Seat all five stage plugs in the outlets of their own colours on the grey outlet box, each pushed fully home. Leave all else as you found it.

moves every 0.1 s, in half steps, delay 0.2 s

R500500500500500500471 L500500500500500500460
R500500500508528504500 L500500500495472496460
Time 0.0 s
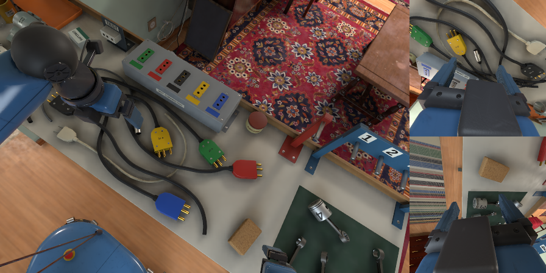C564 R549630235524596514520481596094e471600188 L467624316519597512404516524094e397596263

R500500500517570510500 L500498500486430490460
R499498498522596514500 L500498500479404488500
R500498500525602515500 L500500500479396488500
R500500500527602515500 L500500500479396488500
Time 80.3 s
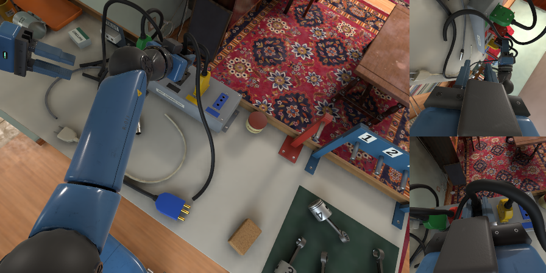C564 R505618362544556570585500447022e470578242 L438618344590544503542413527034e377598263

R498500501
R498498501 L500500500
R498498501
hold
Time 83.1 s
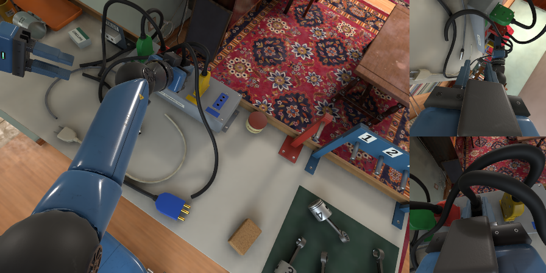C564 R505630363544557570585500447022e471572248 L437618344590544503542413527034e377598263

hold
R499490498
hold
L499498498
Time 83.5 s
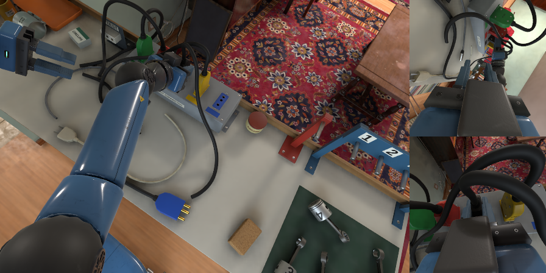C564 R505630363544557570585500447022e470575245 L438619345590544503542413527034e377598263

R499498498500500500500
hold
hold
R501498497
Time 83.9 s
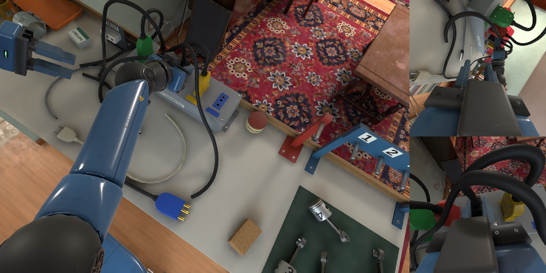C564 R505630363544557570585500447022e470575246 L438618345590544503542413527034e377598263

R500498500
L501500497
L501500497
hold
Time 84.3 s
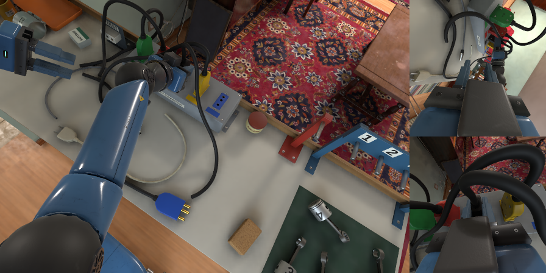C564 R505630363544557570585500447022e471574246 L437618345590544503542413527034e377598263

R500498500500500500512
hold
hold
hold
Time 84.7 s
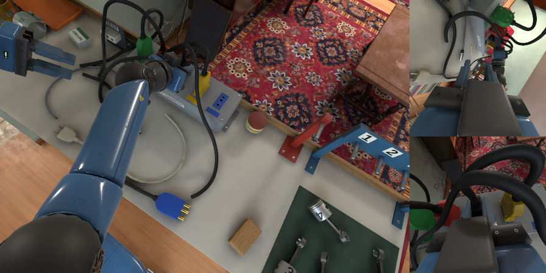C564 R505630363544557570585500447022e471574246 L438618345590544503542413527034e378598263

hold
R501502497
hold
R493490486502502499500
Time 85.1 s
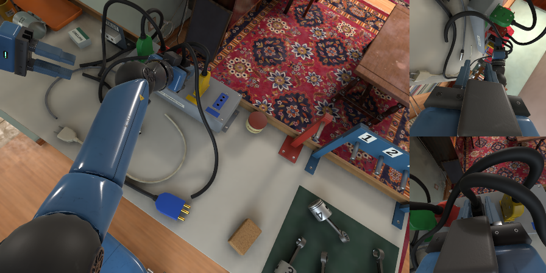C564 R505630363544557570585500447034e471574246 L438618345590544503542413527034e377598263

R480470468
R475464454499504506500
R477470453497510517500
R483484451494514526500
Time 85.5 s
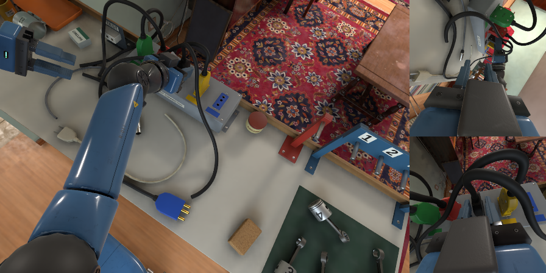C564 R503626359544557570584500446034e469579241 L438618345590544503542413527034e377598263

R490494451493516532500
R497498446493518532500
R500500444493518532537
R502502440491518533500 L509494489502502499500
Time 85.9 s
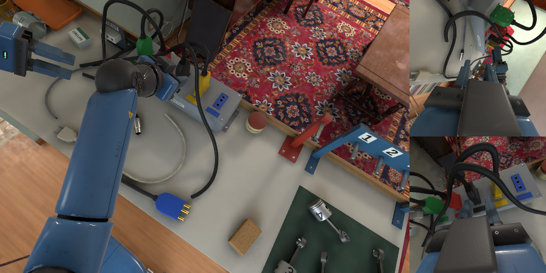C564 R499622348539568563577514437034e468585232 L437618345590544503542413527034e377598263

R504502439492518535500 L525486473502506496500
R506504438492518535500 L541484457504508495500
R506508435491518533500 L554488445505508497500
R507508437493518532500 L565494436504508495500
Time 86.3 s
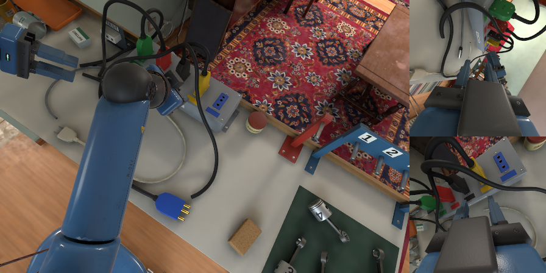C564 R500622335528579554562527427054e470589226 L441617341590543501541412525034e378599262

R507508437494518533500 L569498431504508495500
R507506437492518535500 L570500429504508495500
R507506437491518533500 L570502429504508495500
R507508437491518533500 L570502429504508495500
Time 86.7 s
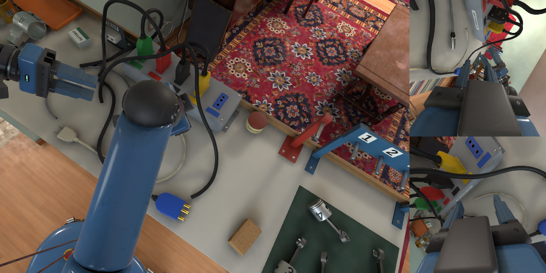C564 R502624321514587546544536418071e473592220 L456616327591540497540411520034e378600254

R507510437491518533500 L571504431504506495500
R507510437491516533500 L573506433504506495500
R508508438494516533500 L573508433504508495500
R508508441494518533500 L570510437504508495500
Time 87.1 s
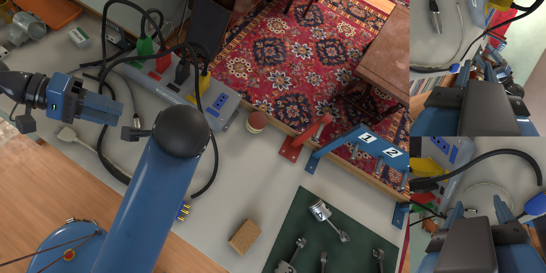C564 R503626307498592540523539411071e475594213 L472617312593537493538409515034e377600248

R508510441491518533500 L566512444502508496500
R508510441491516533500 L555514457503506498500
R506510442493516532500 L546514471503506498500
R506510445493518532500 L529512482502504496500
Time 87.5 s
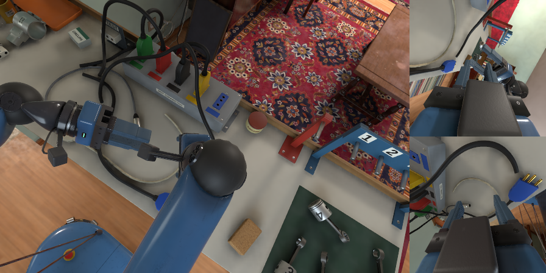C564 R505628294480591536501537407071e477596207 L487619299593535489536407511034e377600247

R507510447493518532500
R506510449493516532500
R505510451491516533500
R504510453491518533500
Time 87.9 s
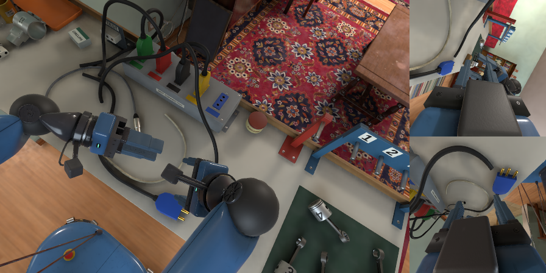C564 R507630282463586536480530407071e478597202 L492621296593533487534406508034e379600249

R505510455493518532500
R504512461493516532500
R502512467493516532500
R499514474493518532500
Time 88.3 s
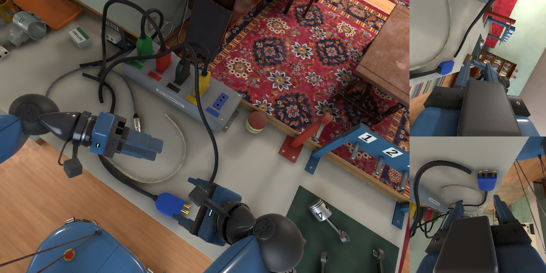C564 R508632272447577537462518409071e480597198 L492621296593533487534406508034e379600249

R495516482493518532500
R494510492494512523500
hold
R500500500499500503500
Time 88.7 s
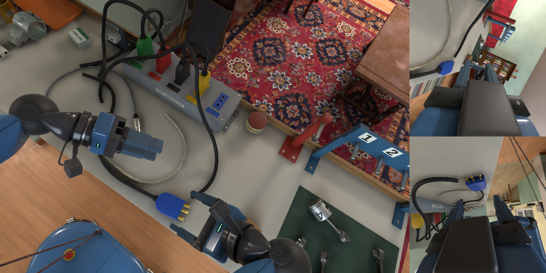C564 R508635267435564540448502414071e481597196 L492621296593533487534407508034e379600249

hold
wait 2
L502498499
R501500497
hold
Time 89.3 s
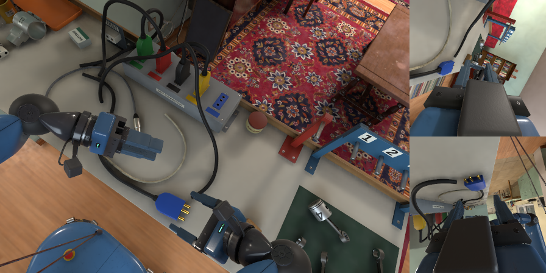C564 R508635267434563540448500415071e482597196 L492621296593533488534407508034e379600249

R499498498
L499498498
hold
R497504502500500500497
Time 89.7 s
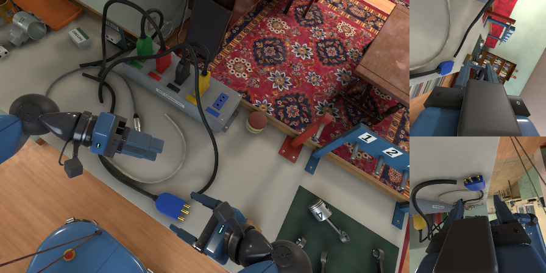C564 R508635266434563540448500415071e482597196 L492621296593533488534407508034e379600249

R484516511 L500500500
R472530519
R469542522
R474548518
